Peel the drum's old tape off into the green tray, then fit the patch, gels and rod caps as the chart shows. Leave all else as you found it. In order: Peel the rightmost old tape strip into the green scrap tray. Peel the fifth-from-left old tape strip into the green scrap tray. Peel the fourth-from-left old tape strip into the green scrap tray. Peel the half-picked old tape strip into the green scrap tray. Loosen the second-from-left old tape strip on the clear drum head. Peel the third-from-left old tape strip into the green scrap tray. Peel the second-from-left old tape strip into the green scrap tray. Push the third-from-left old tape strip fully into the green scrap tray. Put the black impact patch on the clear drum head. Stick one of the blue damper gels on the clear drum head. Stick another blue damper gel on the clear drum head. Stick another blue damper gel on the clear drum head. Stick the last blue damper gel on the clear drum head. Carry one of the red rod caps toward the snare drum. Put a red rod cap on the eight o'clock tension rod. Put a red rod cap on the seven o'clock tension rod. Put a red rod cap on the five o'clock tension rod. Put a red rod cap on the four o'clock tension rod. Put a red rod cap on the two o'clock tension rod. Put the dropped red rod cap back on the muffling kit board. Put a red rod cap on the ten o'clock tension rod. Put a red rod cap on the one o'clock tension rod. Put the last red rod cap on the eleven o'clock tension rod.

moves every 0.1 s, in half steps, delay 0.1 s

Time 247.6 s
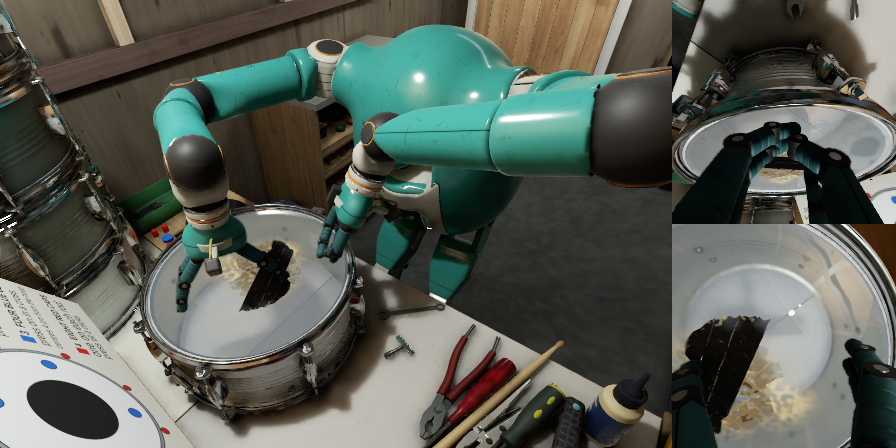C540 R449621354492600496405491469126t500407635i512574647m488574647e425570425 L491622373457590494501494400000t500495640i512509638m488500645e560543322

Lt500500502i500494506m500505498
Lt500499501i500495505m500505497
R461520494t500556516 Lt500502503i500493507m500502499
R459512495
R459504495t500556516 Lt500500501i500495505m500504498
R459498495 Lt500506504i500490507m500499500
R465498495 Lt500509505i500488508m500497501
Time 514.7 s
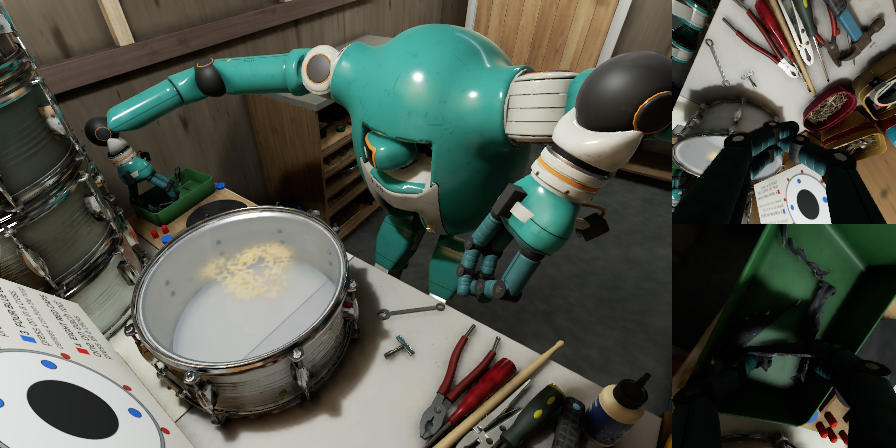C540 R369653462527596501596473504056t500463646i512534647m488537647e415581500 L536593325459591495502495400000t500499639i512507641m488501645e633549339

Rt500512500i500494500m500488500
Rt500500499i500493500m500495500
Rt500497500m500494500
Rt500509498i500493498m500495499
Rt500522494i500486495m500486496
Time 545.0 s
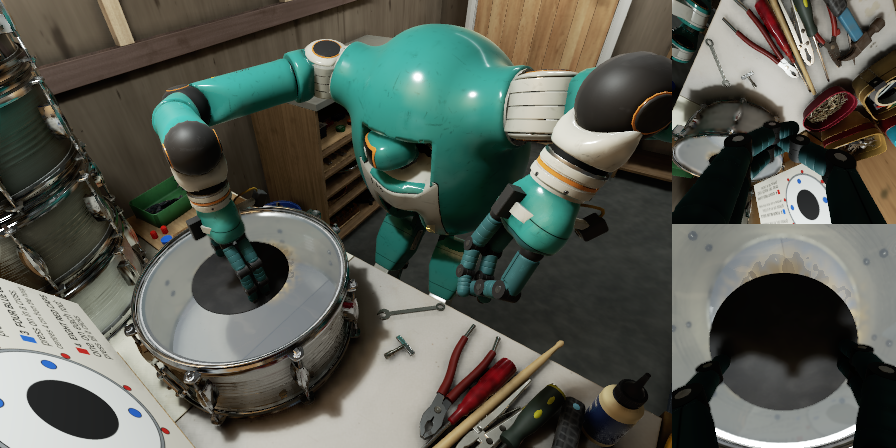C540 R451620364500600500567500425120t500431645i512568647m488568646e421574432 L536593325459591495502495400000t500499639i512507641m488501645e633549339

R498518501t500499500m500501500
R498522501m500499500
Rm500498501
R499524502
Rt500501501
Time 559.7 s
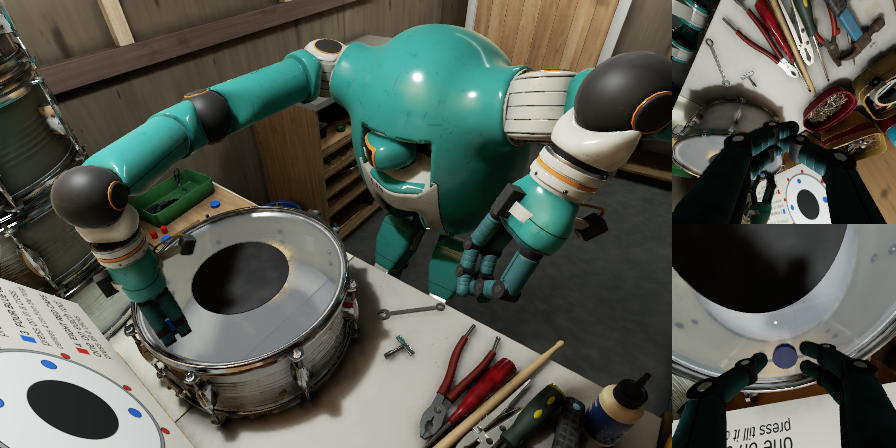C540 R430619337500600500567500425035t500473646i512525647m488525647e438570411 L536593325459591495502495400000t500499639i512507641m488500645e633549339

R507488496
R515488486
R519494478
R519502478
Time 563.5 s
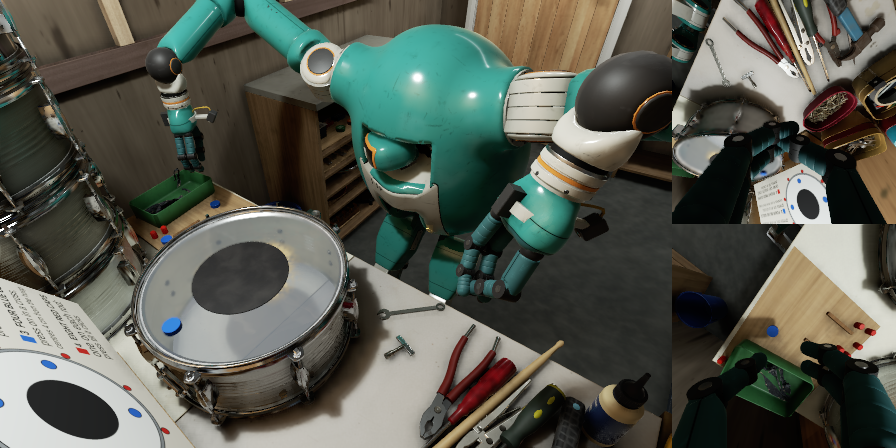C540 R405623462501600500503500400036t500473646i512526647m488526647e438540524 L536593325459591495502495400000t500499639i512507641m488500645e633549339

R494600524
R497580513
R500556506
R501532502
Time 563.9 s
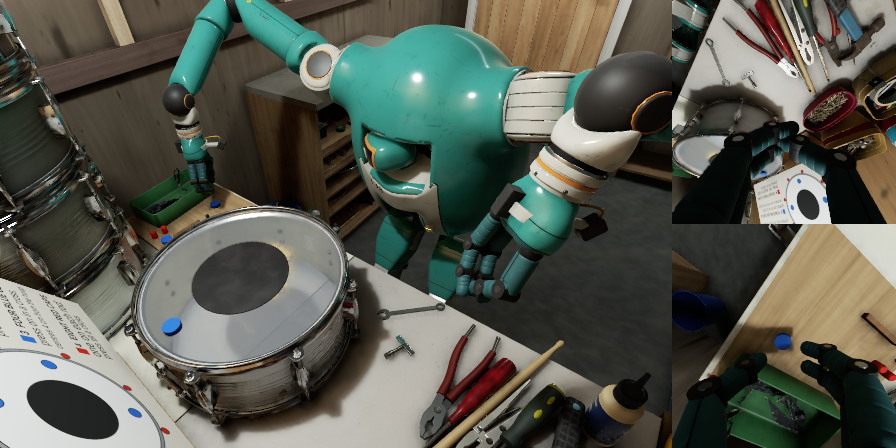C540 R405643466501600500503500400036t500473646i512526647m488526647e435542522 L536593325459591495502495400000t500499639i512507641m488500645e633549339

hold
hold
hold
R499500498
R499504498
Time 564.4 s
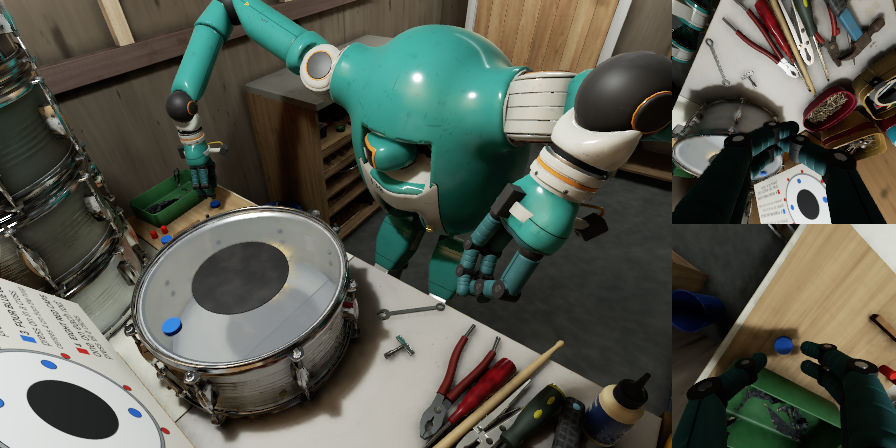C540 R405645466501600500503500400036t500473646i512526647m488526647e433544521 L536593325459591495502495400000t500499639i512507641m488500645e633549339

R498512501500506500500
R497522503500510500500
R496528501500512500500
R498530501500510500500
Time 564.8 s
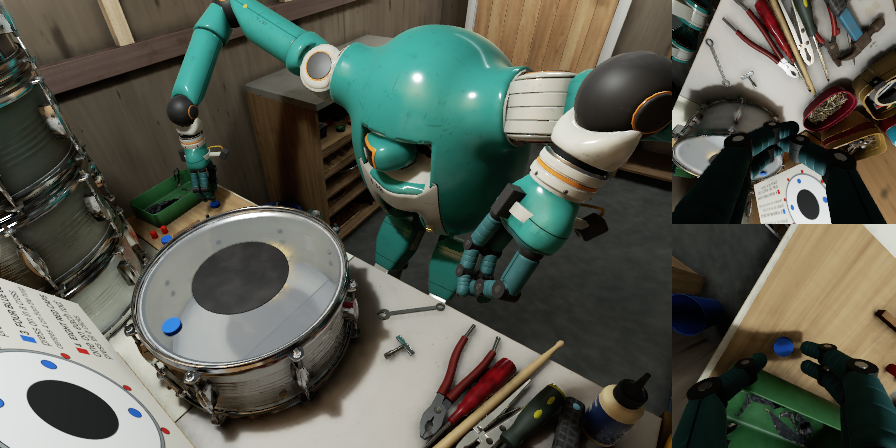C540 R404649466501600500498500400036t500473646i512526647m488526647e432545520 L536593325459591495502495400000t500499639i512507641m488500645e633549339

R500528500500506500500
R501524502
R499522502
R500520500
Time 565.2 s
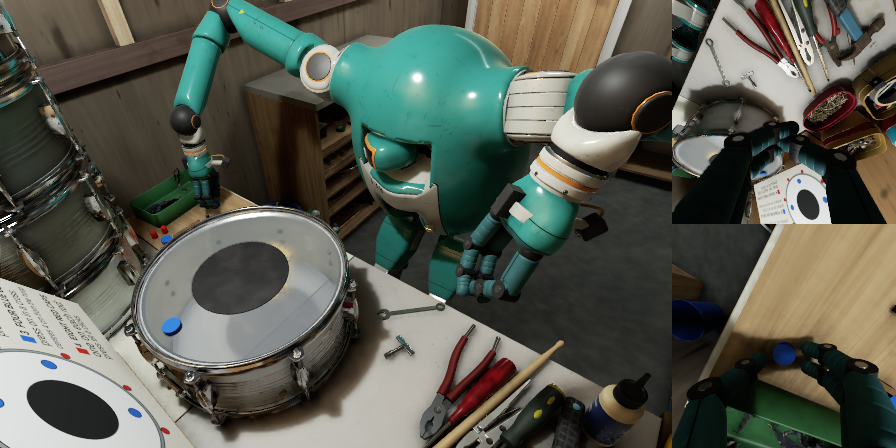C540 R404654467501600500494500400036t500473646i512526647m488526647e430548519 L536593325459591495502495400000t500499639i512507641m488500645e633549339

R499512498
hold
Rt500500499
Rt500501499
Ri500501500
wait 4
Ri500502500m500501500
hold
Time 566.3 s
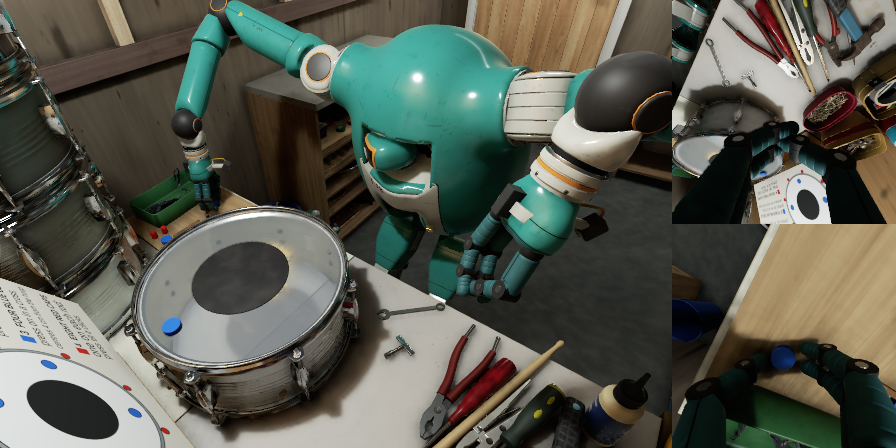C540 R404656466501600500494500400036t500473645i512526646m488526646e429549518 L536593325459591495502495400000t500499639i512507641m488500645e633549339

hold
R501502502m500502501
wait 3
Ri500500501
Rm500501501
Rt500508500i500492500m500492500
Rt500501500i500499500m500499500
Rt500505499i500495499m500495499
Rt500505499i500495499m500495499
Rt500506499m500494499
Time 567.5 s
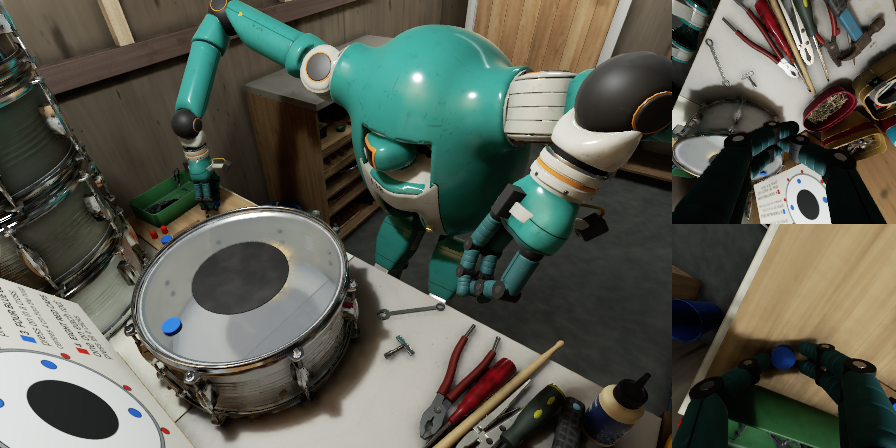C540 R404656466501600500494500400030t500477645i512523646m488523646e429549518 L536593325459591495502495400000t500499639i512507641m488500645e633549339

Rt500505499i500496499
Rt500504499i500496499m500496499
hold
Rm500496499
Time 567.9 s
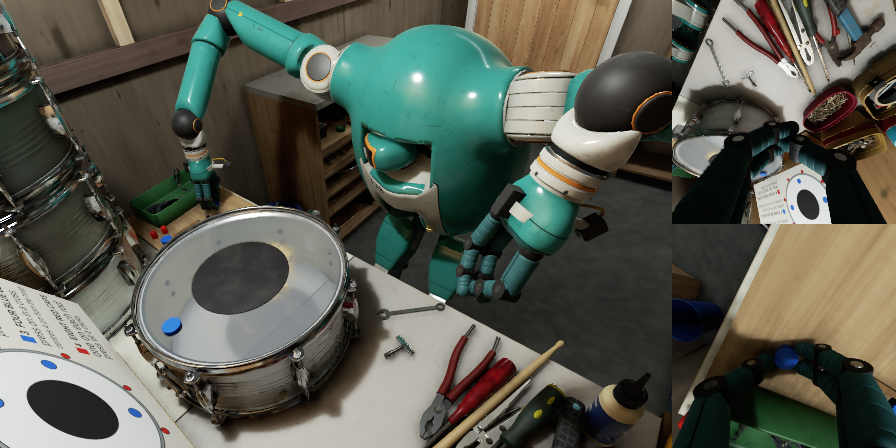C540 R404656467501600500494500400021t500481644i512520646m488520646e429549518 L536593325459591495502495400000t500499639i512507641m488500645e633549339

hold
Rt500504499
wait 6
R500482500
R499460498
R500428494
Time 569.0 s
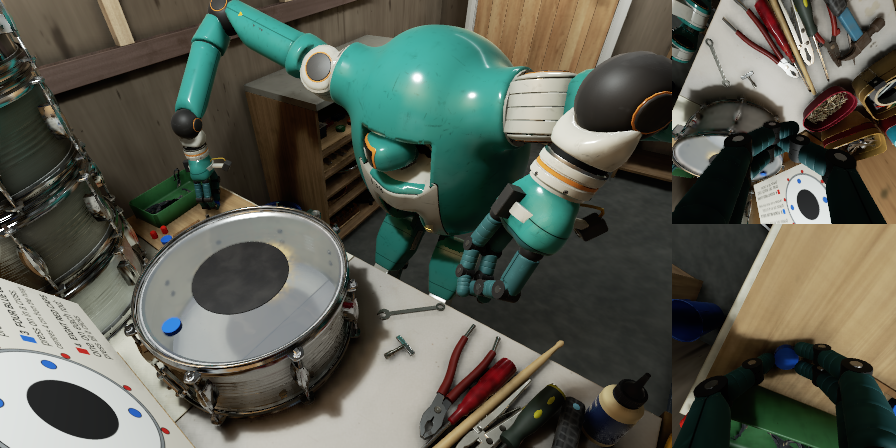C540 R404655467501600500494500400021t500481644i512519646m488519646e429548519 L536593325459591495502495400000t500499639i512507641m488500645e633549339

R501404489e533468522
R503386481e532476524
R507378471e526480518
R515378456e510490506
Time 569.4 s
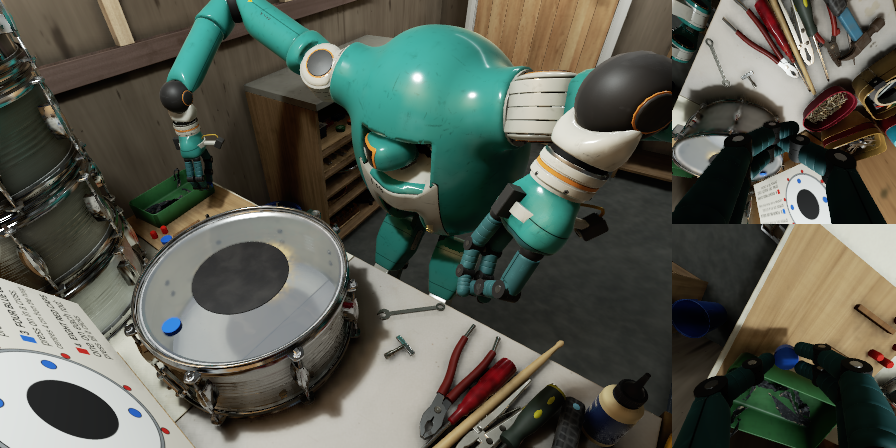C540 R404635464501600500494500400021t500481644i512519646m488519646e436542523 L536593325459591495502495400000t500499639i512507641m488500645e633549339

R525390441
R542424418
R559460399
R569484388
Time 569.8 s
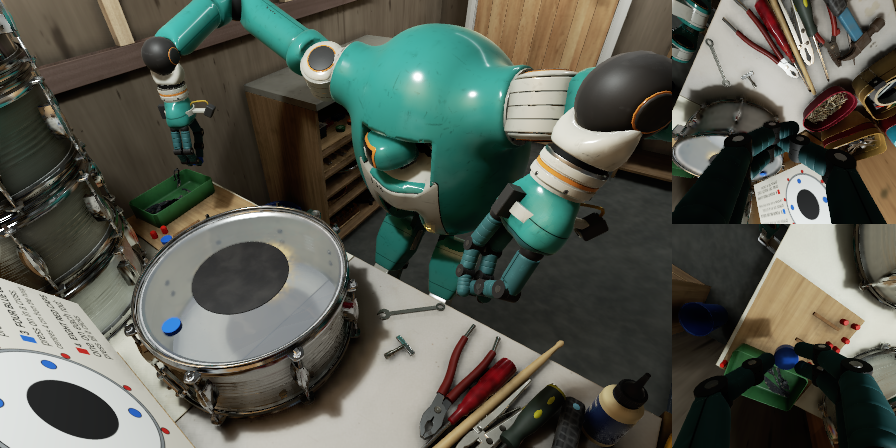C540 R412611449500600500494500400021t500481644i512519646m488519646e430545518 L536593326459591495502495400000t500499639i512507641m488500645e633549339

R571498387
R573504387499500498500
R573504387e442564371
R573504387e457548360
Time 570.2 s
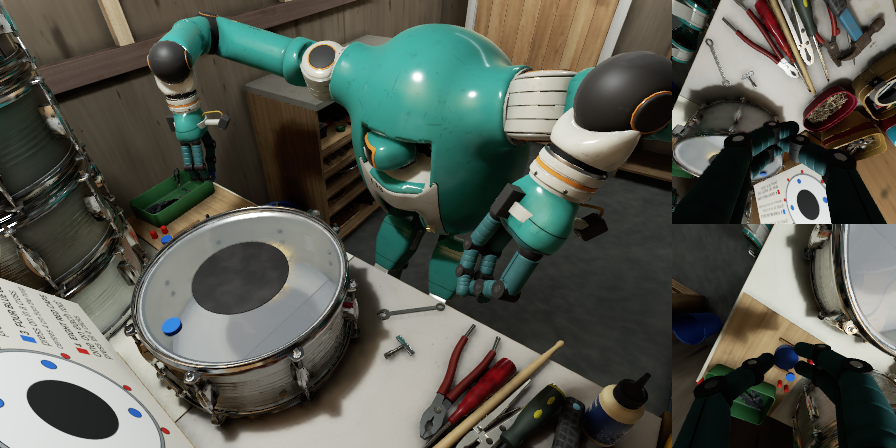C540 R425610427500600501494501400021t500481644i512519646m488519646e417558501 L536593325459591495502495400000t500499639i512507641m488500645e633549339

R574502386e474538354
R574502386
R573504389499500498500
R573502389
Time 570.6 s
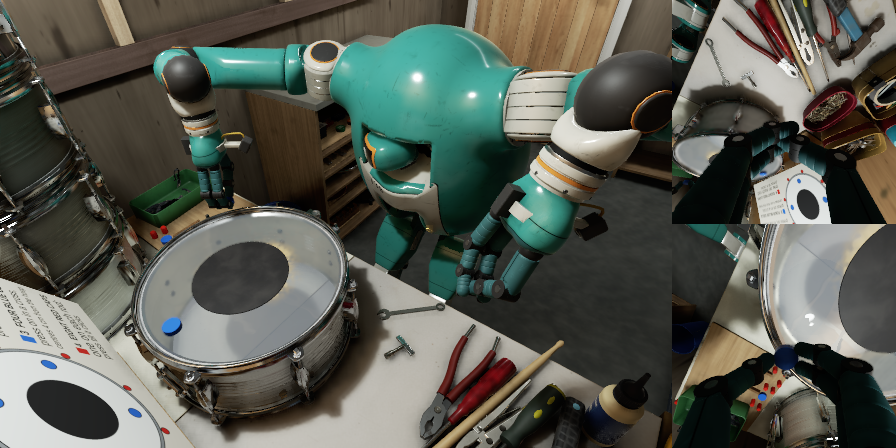C540 R441610402500600501494501400021t500481644i512519646m488519646e410567469 L536593325459591495502495400000t500499639i512507641m488500645e633549339

R575502388e535494370
R573502389e544478382
R573502389e554486388
R573502389498500499500e563498391
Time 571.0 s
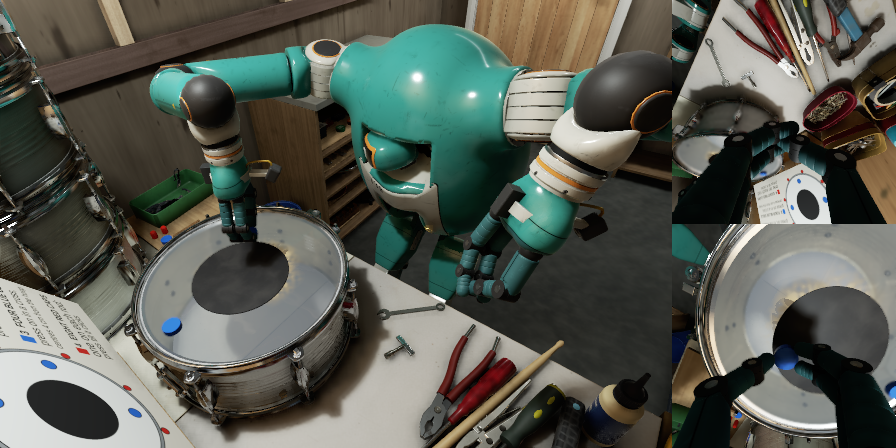C540 R459611374500600501494501400021t500481644i512519646m488519646e421566433 L536593325459591495502495400000t500499639i512507641m488500645e633549339

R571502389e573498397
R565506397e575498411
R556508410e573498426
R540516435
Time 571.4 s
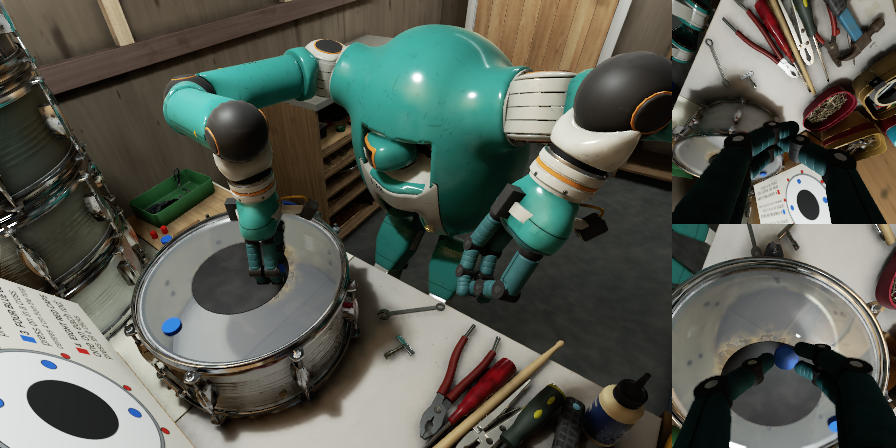C540 R472611353501600501494501400021t500481644i512519646m488519646e433565416 L536593325459591495502495400000t500499639i512507641m488500645e633549339

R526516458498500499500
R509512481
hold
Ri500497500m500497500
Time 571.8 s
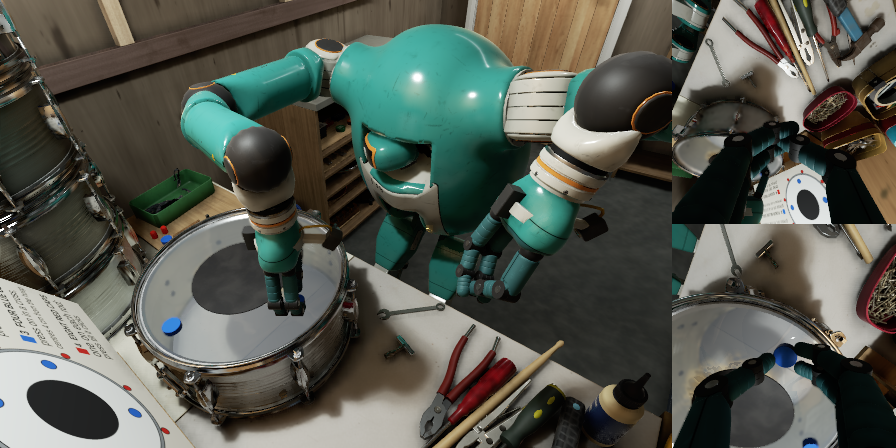C540 R479614343501600501494501400016t500484644i512517645m488517645e442567408 L536593325459591495502495400000t500499639i512507641m488500645e633549339

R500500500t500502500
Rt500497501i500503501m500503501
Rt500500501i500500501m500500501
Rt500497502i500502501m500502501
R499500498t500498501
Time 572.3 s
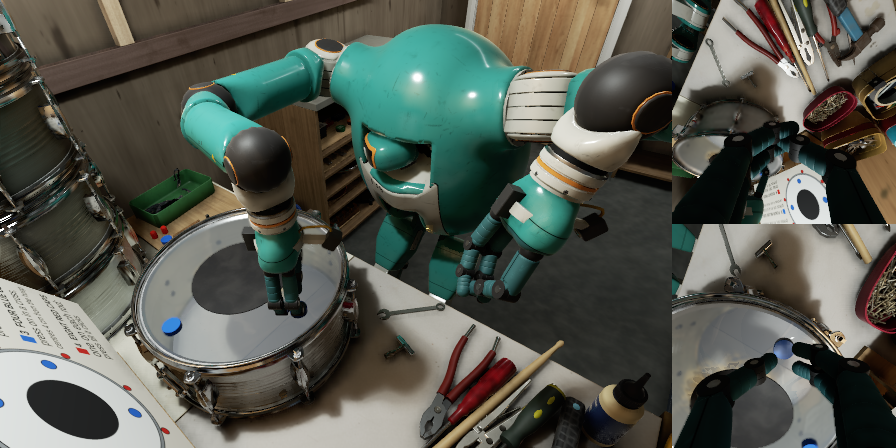C540 R479614343501600500494500400016t500484644i512517646m488516646e442567408 L536593325459591495502495400000t500499639i512507641m488500645e633549339

R499504488t500496500i500503500m500503500
R500506479t500493500i500506500m500506500
R499508475501500502500t500492500i500507500m500508500
R499508475
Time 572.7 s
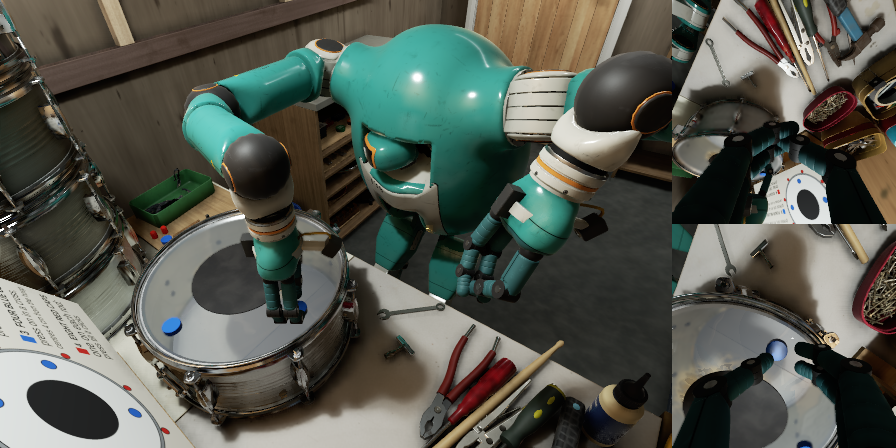C540 R479616339500600500494501400028t500477645i512522646m488522646e445567406 L536593325459591495502495400000t500499639i512507641m488500645e633549339

R499510480
R501514487
R499516496
R500516500
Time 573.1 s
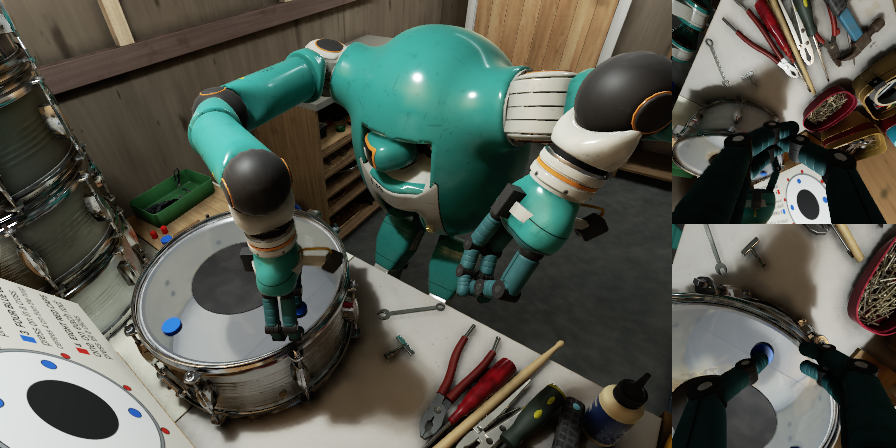C540 R478617336500600500494500400033t500474645i512524646m488525646e448568404 L536593325459591495502495400000t500499639i512507641m488500645e633549339

hold
R501514502i500503502
hold
Rt500500501i500503503
Ri500504503
hold
Ri500505503
hold
R501510502i500506503
R501496502
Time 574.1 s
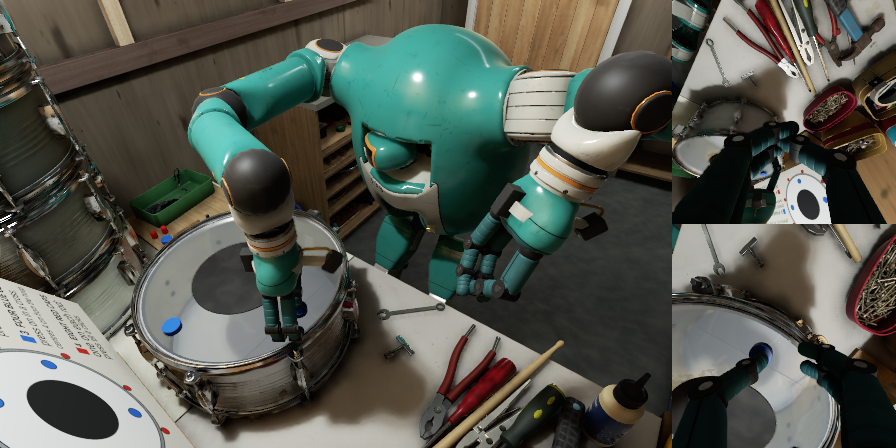C540 R478617336500600499494499400033t500474646i512523646m488525646e447568405 L536593326459591495502495400000t500499639i512507641m488500645e633549339

R494478508t500498500i500508503m500501500
R476460525t500499500
R453456548i500499499
R431474573500498500500i500497498e422488565
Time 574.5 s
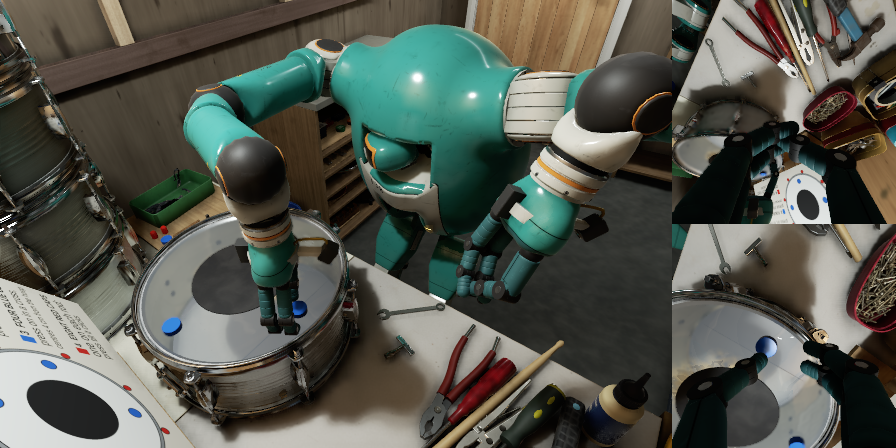C540 R476613338500600500494500400038t500473646i512530649m488526646e445566406 L536593325459591495502495400000t500499639i512507641m488500645e633549339

R418492587i500496498
R411502593500498500500i500498499
R412502595502496499500
R414500594
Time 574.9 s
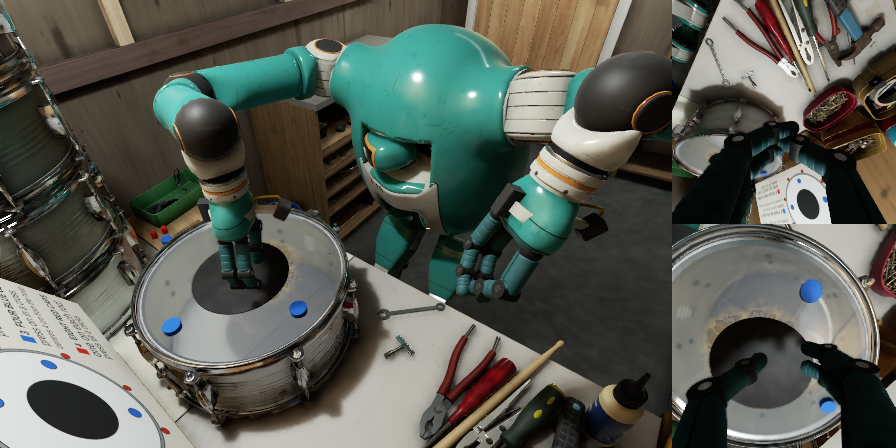C540 R459610356500600499495499400036t500473646i512526647m488526646e427565424 L536593325459591495502495400000t500499639i512507641m488500645e633549339

R413500592502498501500e444496607
R411500593501498502500e454494606
R413500592e464492610
R413500592502498499500
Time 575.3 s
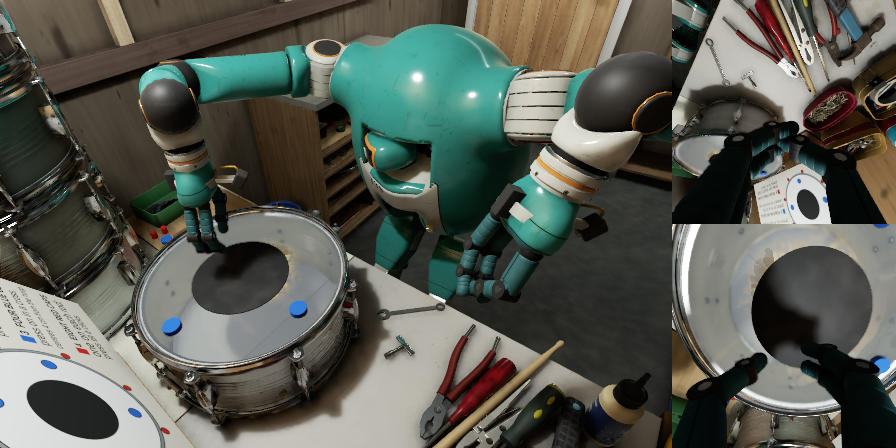C540 R440610377500600499498499400036t500473646i512526647m488526646e415565447 L536593325459591495502495400000t500499639i512507641m488500645e633549339

R413500590502496499500
R413500590
R413498590500498500500
R413500592500498500500
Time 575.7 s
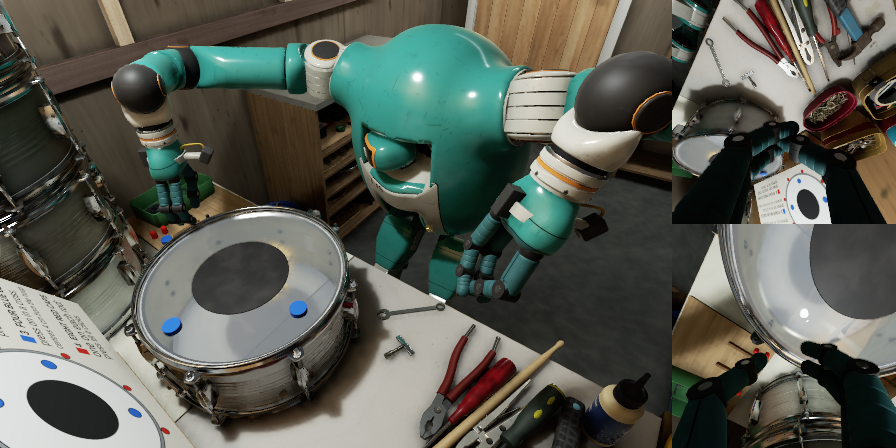C540 R421610397500600500499500400036t500473646i512526647m488526646e411564471 L536593325459591495502495400000t500499639i512507641m488500645e633549339

R413500592501498502500
R413500590501498502500
R414510586
R415536575502498499500
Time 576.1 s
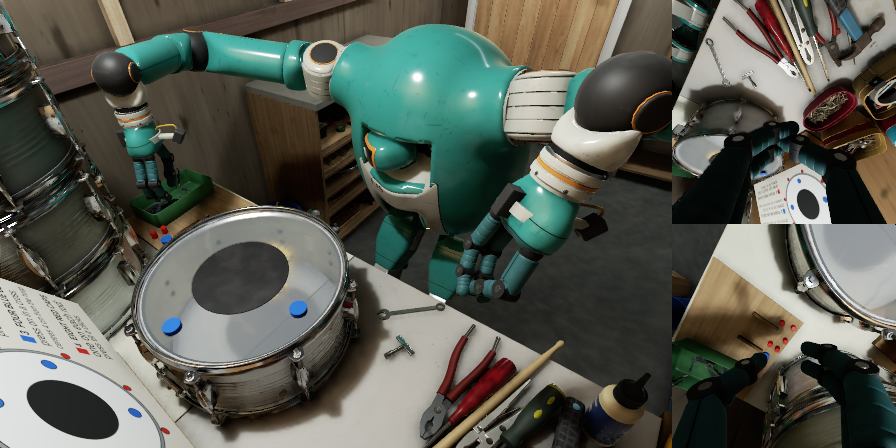C540 R402610418500600499501499400036t500473646i512526647m488526646e413560492 L536593325459591495502495400000t500499639i512507641m488500645e633549339

R420564557e510498530
R435592528501498502500
R454606504
R472608495
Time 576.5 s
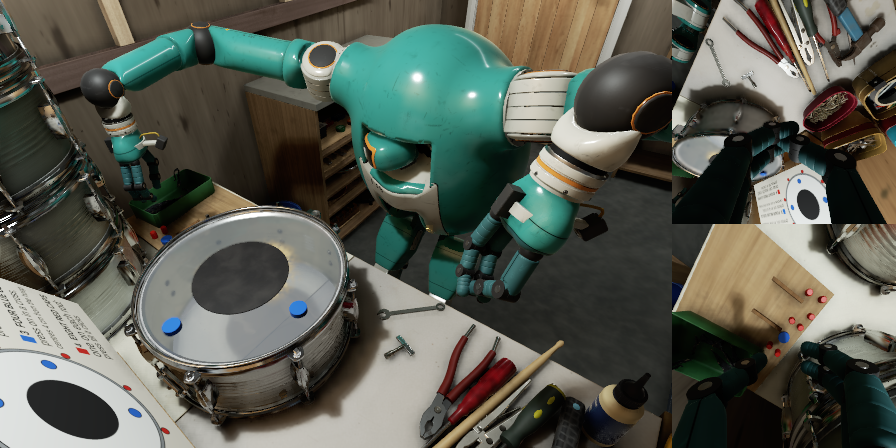C540 R385623430501600500502500400036t500473646i512526647m488526646e416561499 L536593326459591495502495400000t500499639i512507641m488500645e633549339

R484592494
R493566498
R498542501
R500520500
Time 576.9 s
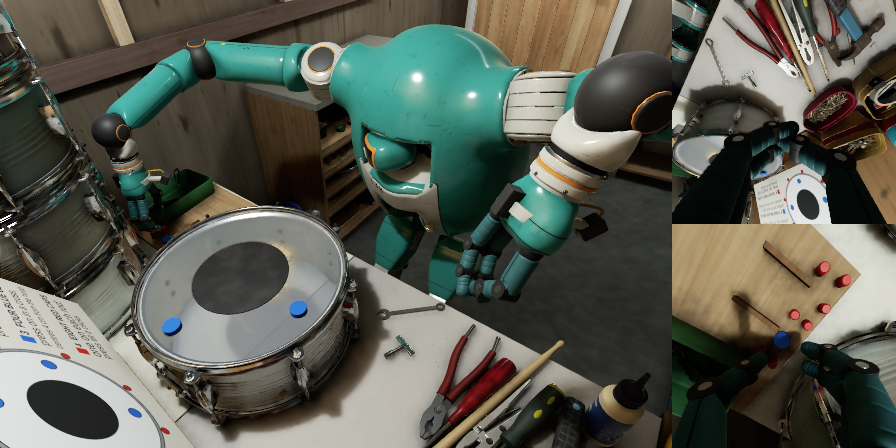C540 R381644430500600500503500400036t500473646i512526647m488526646e413569496 L536593325459591495502495400000t500499639i512507641m488500645e633549339

hold
hold
hold
hold
R500506500500506500500t500502499i500499499
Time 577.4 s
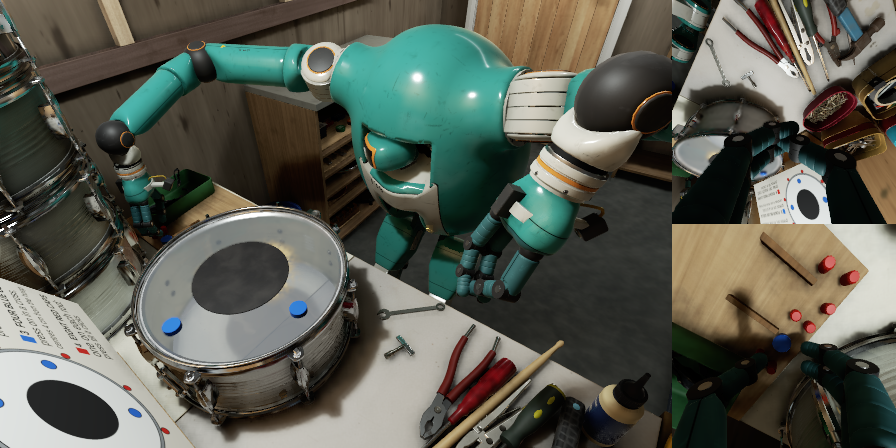C540 R381645430500600500503500400036t500473646i512526647m488526646e413570496 L536593325459591495502495400000t500499639i512507641m488500645e633549339

R500512500500512500500t500505498i500496499m500497499
R501518502500516500500t500501500i500499500m500498500
R501522502500520500500t500503500i500498500m500498500
R501520502500516500500t500498501i500501501m500500501
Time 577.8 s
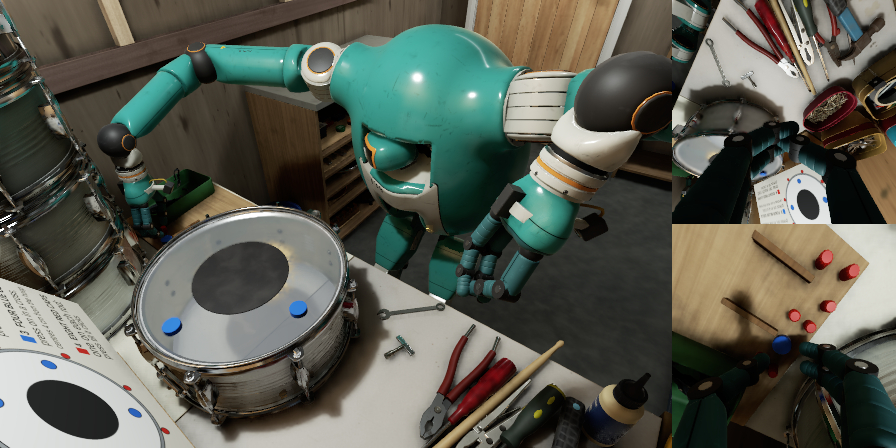C540 R381647430500600500495500400031t500476645i512524646m488524646e413570495 L536593325459591495502495400000t500499639i512507641m488500645e633549339

R500518500500508500500
R500516500
R500516500
R498516501
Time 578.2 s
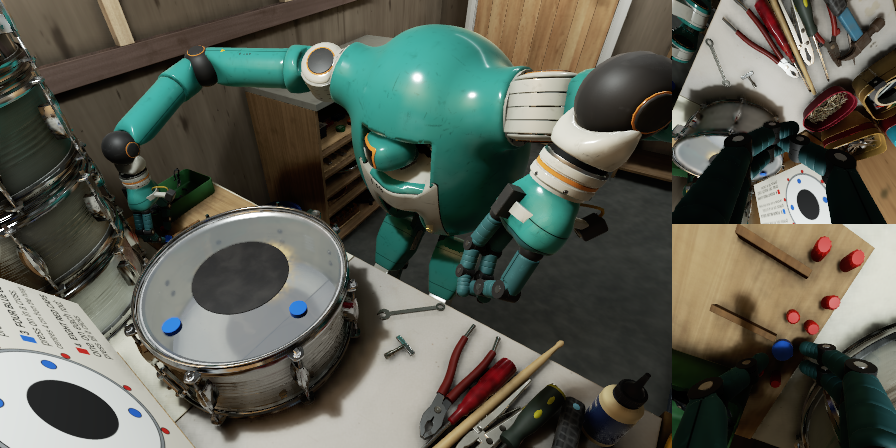C540 R381652430500600500487500401033t500474646i512525647m488525647e413573495 L536593325459591495502495400000t500499639i512507641m488500645e633549339

R500516500
R500516500
R500516500
hold
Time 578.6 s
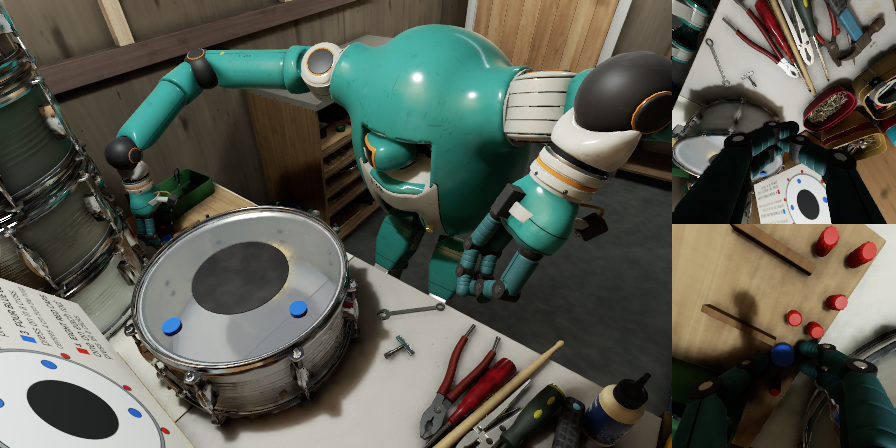C540 R381655430500600500487500401033t500474646i512525647m488525647e413574494 L536593325459591495502495400000t500499639i512507641m488500645e633549339

hold
hold
hold
hold
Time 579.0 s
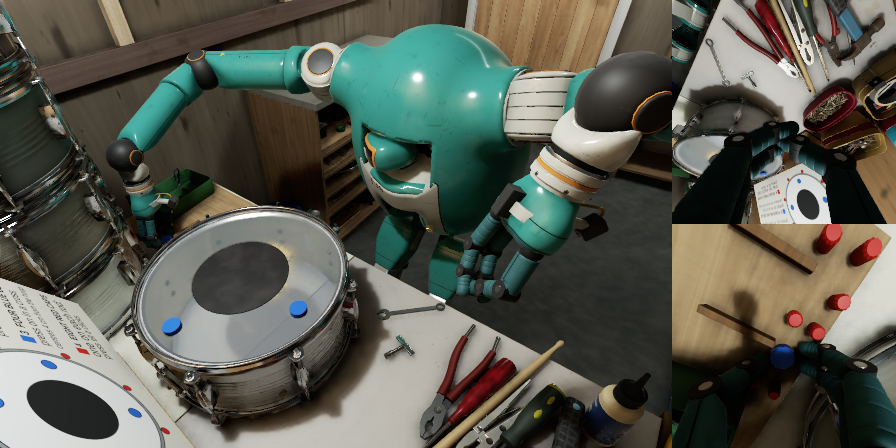C540 R381656430500600500487500401033t500475646i512525647m488524647e413574494 L536593325459591495502495400000t500499639i512507641m488500645e633549339

hold
hold
hold
Rt500501500
Ri500499500
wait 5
Ri500499499
Rm500501499
hold
Rt500502500m500499500
Rt500505500i500497501m500495501
Rm500491501
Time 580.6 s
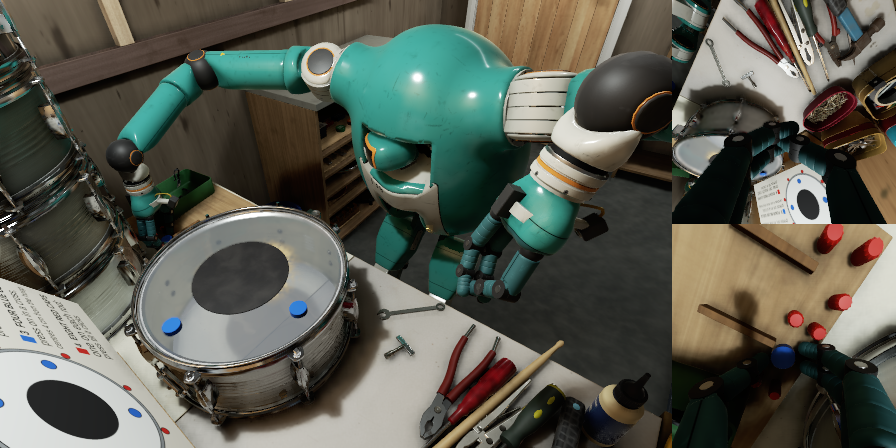C540 R381656430500600500487500401031t500475646i512523646m488524646e413574494 L536593325459591495502495400000t500499639i512507641m488500645e633549339

R499504498t500505500i500496501m500495500
R500504500t500505500i500495500m500494500
Rt500502499i500498499m500498499
Rt500505498i500496498m500496498
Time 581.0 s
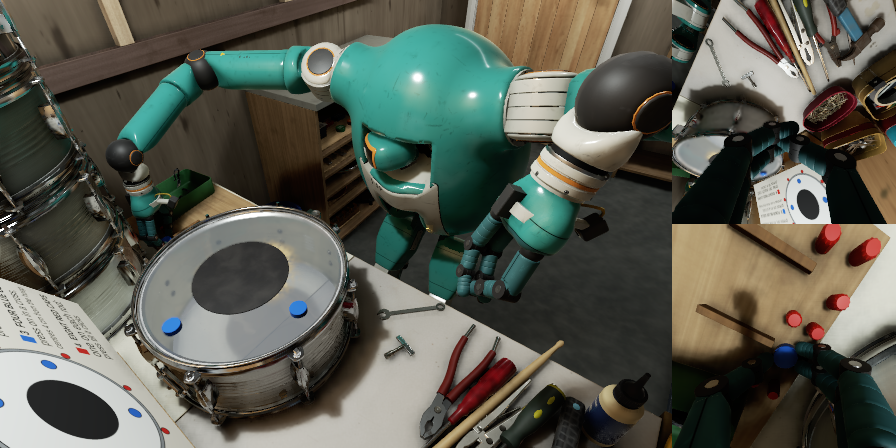C540 R381656430500600500487500401022t500480646i512520647m488519647e413574494 L536593325459591495502495400000t500499639i512507641m488500645e633549339

Rt500506497i500495498m500494498
Rt500506498i500496499m500495499
hold
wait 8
R500484500
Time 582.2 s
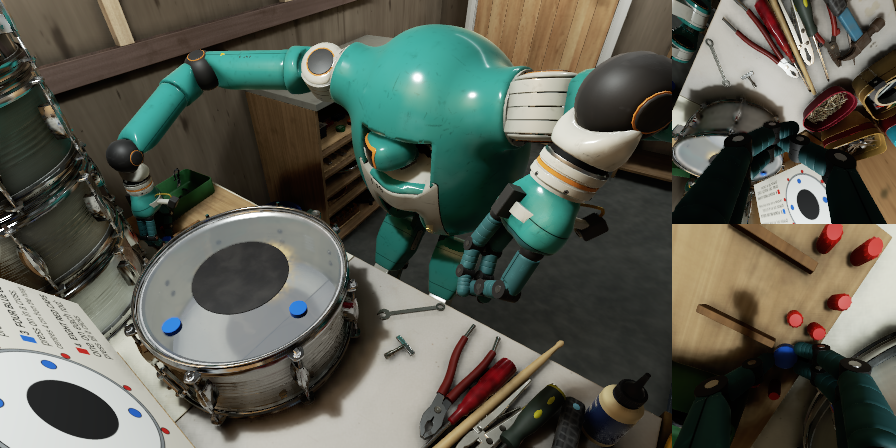C540 R381656430500600500487500401020t500481645i512519646m488517646e413574494 L536593325459591495502495400000t500499639i512507641m488500645e633549339

R500464500
R502434499t500504499i500497499m500496499
R509412502t500503499i500498499m500497499
R519390503
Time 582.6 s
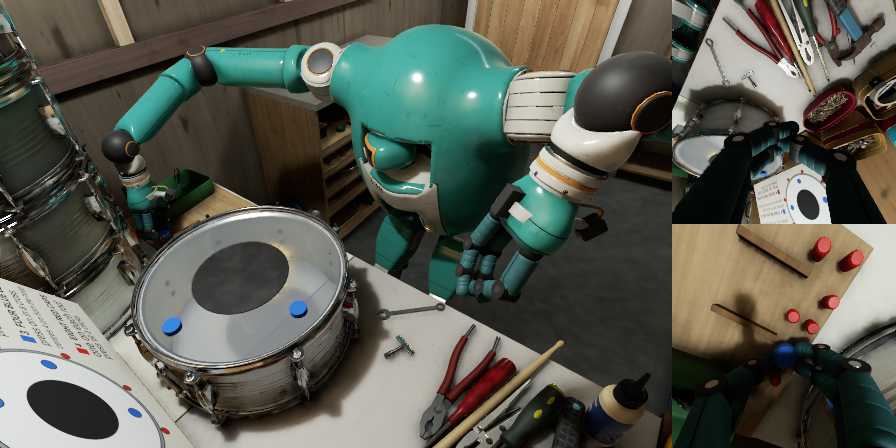C540 R381649430500600500487500401020t500481645i512519646m488518647e413571496 L536593325459591495502495400000t500499639i512507641m488500645e633549339

R528382505t500504499e514448521
R537380498e512450513
R546388485t500505499i500497500m500496499
R558416455501494498500
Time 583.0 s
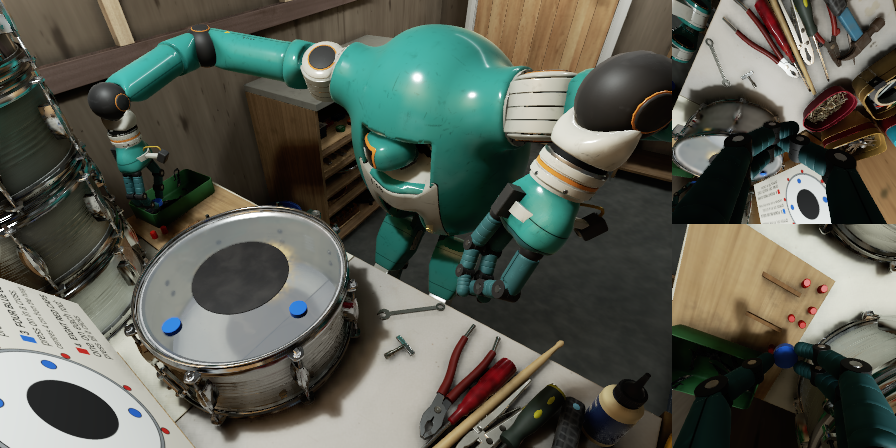C540 R387623430499600500487500401021t500481645i512519646m488518647e416560500 L536593325459591495502495400000t500499639i512507641m488500645e633549339

R571450427501486498500t500506498i500496499
R576480407501482498500i500495499m500495498
R576498398500482500500t500504499i500497499m500496499
R578506398500484500500
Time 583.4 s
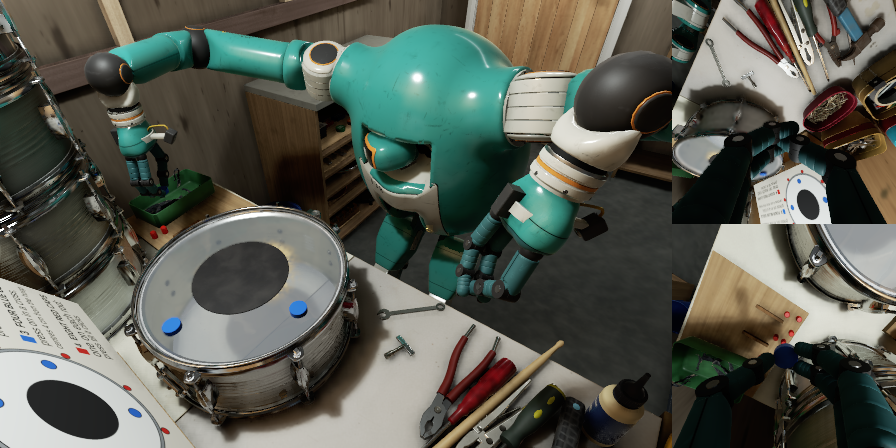C540 R401610416500600500496500400020t500481645i512519646m488518647e413561490 L536593325459591495502495400000t500499639i512507641m488500645e633549339

R576506400499484498500e492518403
R568508409499484498500e499512407
R559512421498488501500
R545518446500494500500
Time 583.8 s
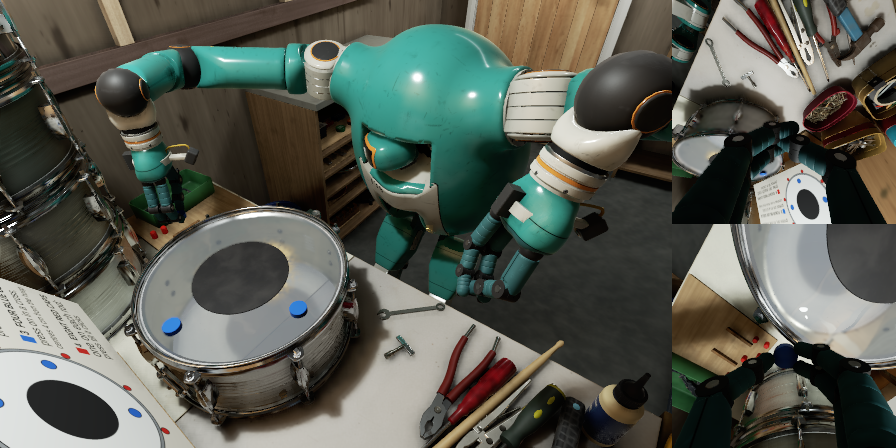C540 R417611394500600500508500400020t500481645i512519646m488518647e411565468 L536593325459591495502495400000t500499639i512507641m488500645e633549339

R528516467
R514510484
hold
hold
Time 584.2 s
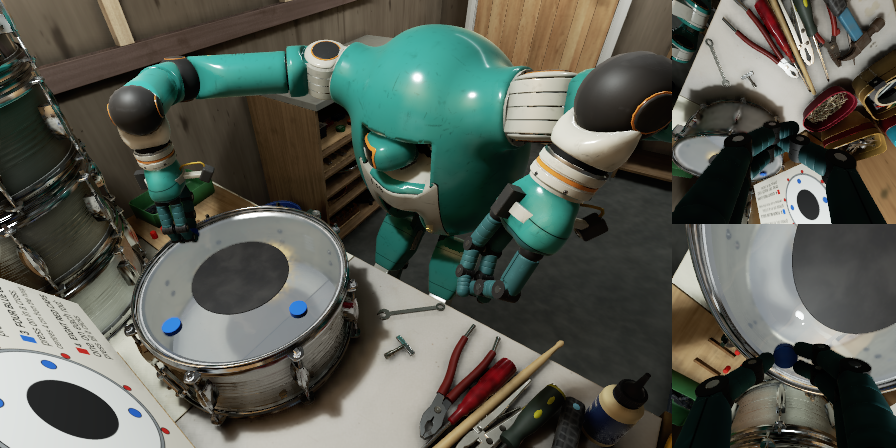C540 R425615386500600501511501401020t500481645i512519646m488518647e412568459 L536593325459591495502495400000t500499639i512507641m488500645e633549339

hold
R502510499
R506520498
R506522498
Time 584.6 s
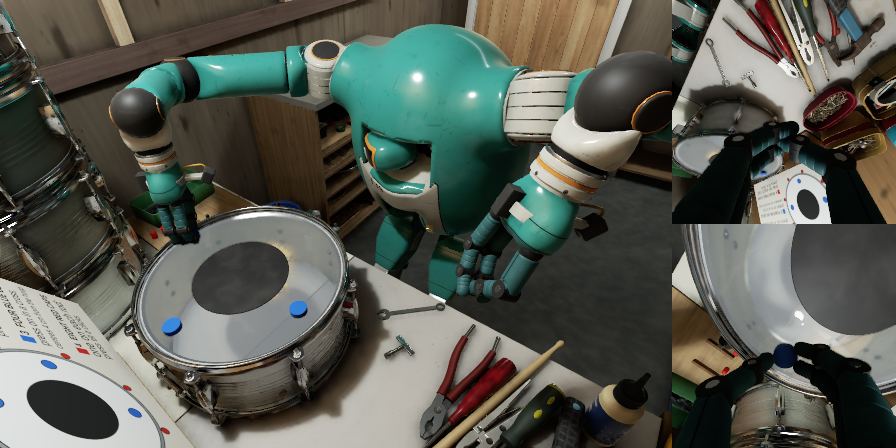C540 R425616385500600500511500401020t500481645i512519646m488518647e411568459 L536593325459591495502495400000t500499639i512507641m488500645e633549339

R501518498
R499516498
R500514500
hold
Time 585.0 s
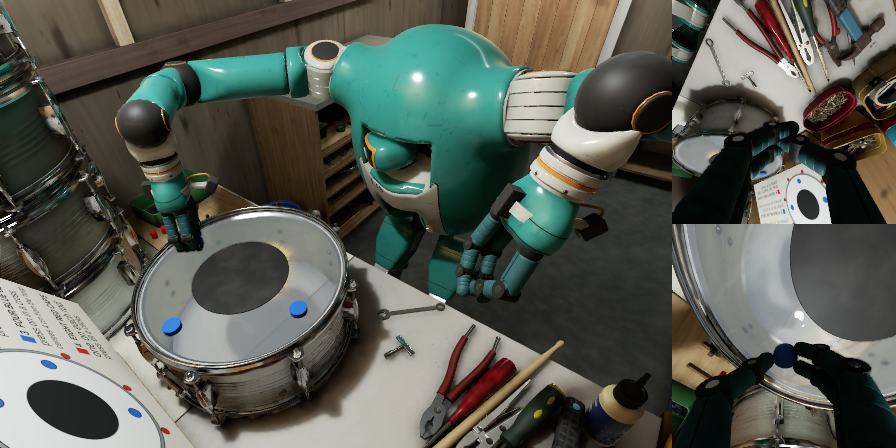C540 R425620385500600500511500401020t500481645i512519646m488518647e411570459 L536593325459591495502495400000t500499639i512507641m488500645e633549339

hold
R500500500t500505498
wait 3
Rt500503499i500498499m500498499
Rt500501500i500499500m500499500
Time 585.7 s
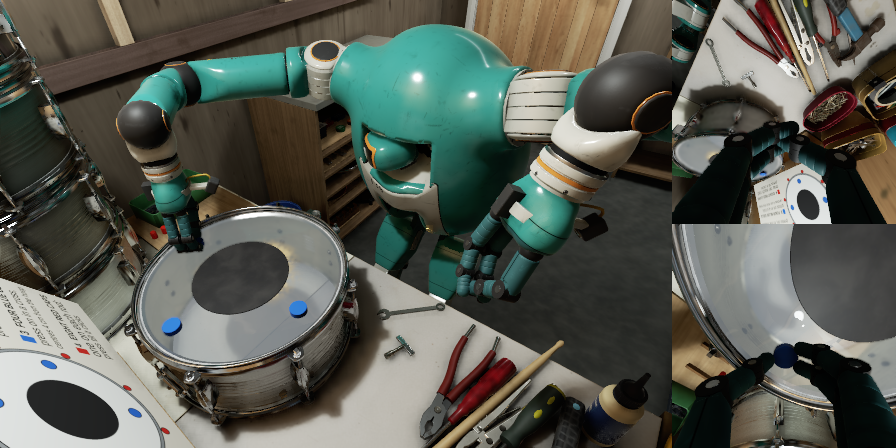C540 R425620385500600500511500401020t500481645i512519646m488518647e411570459 L536593325459591495502495400000t500499639i512507641m488500645e633549339

Rt500499500i500501500m500501500
Rt500497500i500503500m500503500
Rt500496500i500504500m500504500
Rt500495500i500505500m500506500
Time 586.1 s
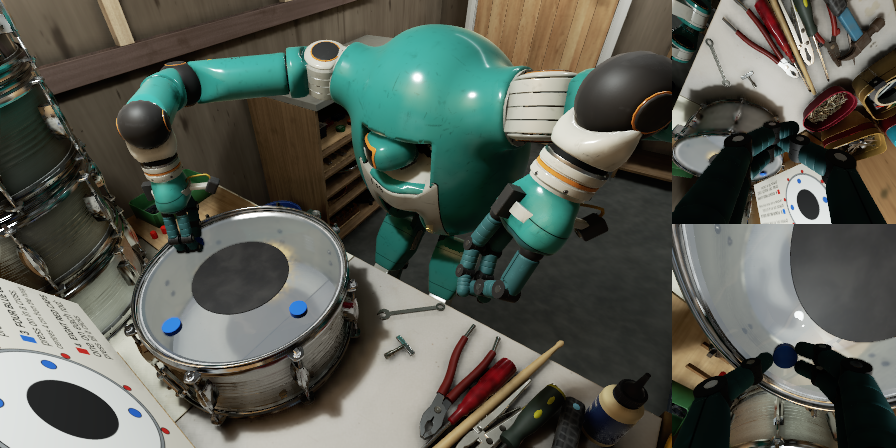C540 R425620385500600500511500401024t500479645i512521646m488519647e411570459 L536593325459591495502495400000t500499639i512507641m488500645e633549339

hold
Rm500505500
Rm500504500
Rt500499500m500502500
hold
